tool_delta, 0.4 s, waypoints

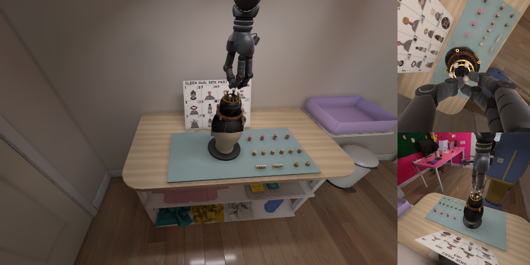R 138 264 592, -1 100 0, 48 0 -88, 0, tips 0 -9 176, 15 18 178, -15 3 175. Base. Camera 657, 0 66 75, 100 0 0

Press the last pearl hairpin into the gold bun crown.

R500504502498500500500t500510496i500485494m500496498 B500500500
